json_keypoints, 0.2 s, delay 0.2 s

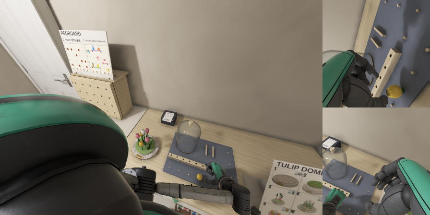R 421 -161 480, -18 38 -91, 91 42 -1, 30, tips 15 24 125, 21 69 126, 4 70 125, -12 70 122, -28 72 109. L 392 30 90, -9 50 -86, -98 -18 0, 22, tips 15 -21 125, 15 -73 125, 7 -43 74, -10 -40 66, -21 -39 59. Base. Head 42 38. Camera 66 57 716, 58 53 -62, 67 -74 0
{"right": {"points": [442.4, -206.8, 588.6, 397.9, -172.0, 479.8, 443.4, -150.9, 479.5], "thumb": [15.0, 24.1, 124.5], "index": [21.0, 69.1, 125.6], "middle": [4.0, 69.5, 125.1], "ring": [-12.4, 70.1, 121.7], "little": [-27.7, 71.8, 109.3]}, "left": {"points": [403.2, -30.3, 192.7, 371.3, 26.1, 89.5, 412.8, 33.8, 89.5], "thumb": [15.1, -20.8, 124.6], "index": [15.1, -72.8, 125.4], "middle": [6.6, -43.2, 74.4], "ring": [-9.7, -40.3, 66.0], "little": [-21.2, -39.4, 59.2]}, "base": [0.0, 0.0, 0.000], "head": [0.733, 0.665]}

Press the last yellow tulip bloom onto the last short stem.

{"right": {"points": [442.2, -206.6, 588.7, 397.8, -171.7, 479.9, 443.2, -150.7, 479.6], "thumb": [15.1, 24.0, 124.5], "index": [21.0, 69.4, 125.8], "middle": [4.1, 68.9, 125.1], "little": [-27.6, 71.6, 109.3]}, "left": {"points": [395.5, -15.9, 160.0, 364.0, 40.8, 56.8, 405.7, 48.1, 56.8], "thumb": [15.5, -20.7, 124.6], "index": [15.1, -72.7, 125.3], "middle": [6.6, -43.2, 74.6], "ring": [-9.8, -40.3, 65.2], "little": [-20.9, -39.4, 59.3]}, "base": [-0.1, -0.2, 0.000]}
